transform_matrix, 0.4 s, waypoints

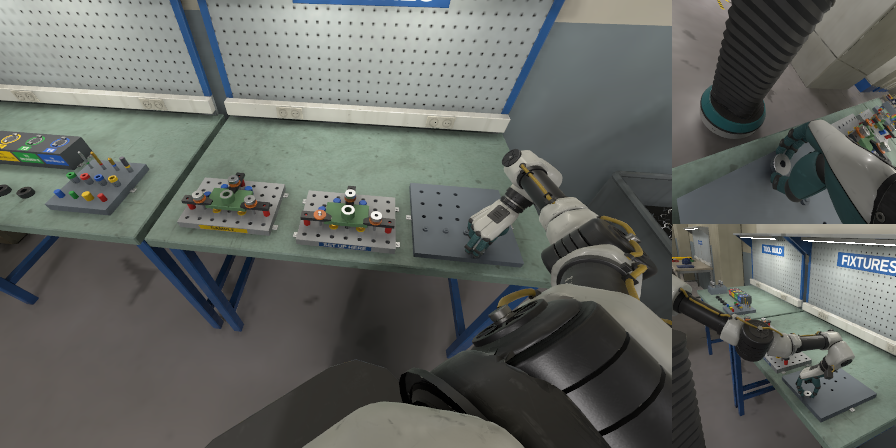R 248 -605 897, 0 0 -100, 0 100 0, 24, tips 16 28 124, 24 66 125, 7 68 125, -10 43 56, -22 42 51. Base. Head -30 50. Camera 58 -45 1535, 56 -32 -77, -50 -87 0
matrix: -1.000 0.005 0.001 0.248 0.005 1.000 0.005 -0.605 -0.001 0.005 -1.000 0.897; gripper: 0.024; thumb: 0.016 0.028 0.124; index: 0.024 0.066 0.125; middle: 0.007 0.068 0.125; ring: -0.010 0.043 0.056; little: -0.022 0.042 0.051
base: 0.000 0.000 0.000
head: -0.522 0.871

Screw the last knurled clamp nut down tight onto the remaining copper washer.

matrix: -1.000 0.005 0.001 0.257 0.005 1.000 0.006 -0.596 -0.001 0.006 -1.000 0.942; gripper: 0.010; thumb: 0.017 0.042 0.120; index: 0.023 0.060 0.123; middle: 0.006 0.059 0.122; ring: -0.010 0.044 0.055; little: -0.021 0.041 0.051
